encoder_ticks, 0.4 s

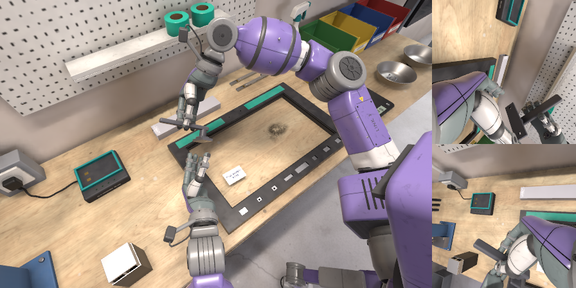R joints -8 125 54 67 137 -81 78, 576 -301 278, 4 89 -46, 52 -41 -75, 13, tips 15 28 124, 21 56 125, 4 57 125, -13 56 122. L joints 100 10 -62 96 64 -31 156, 531 -241 222, -2 -90 44, -51 39 77, 95, tips 15 9 124, 21 -100 126, 4 -102 125, -12 -103 122. Torso joints 328. Camera 427 33 692, 12 -56 -82, -99 -17 -2
1958,3469,2659,2808,3605,1124,2936,13,15,28,124,21,56,125,4,57,125,-13,56,122,3182,2163,1347,3141,2772,1696,3817,95,15,9,124,21,-100,126,4,-102,125,-12,-103,122,328

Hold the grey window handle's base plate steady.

1959,3472,2656,2795,3612,1114,2951,0,15,46,118,20,44,120,4,55,124,-12,51,120,3162,2148,1357,3141,2730,1700,3853,95,15,9,124,21,-102,126,4,-102,125,-13,-103,122,328
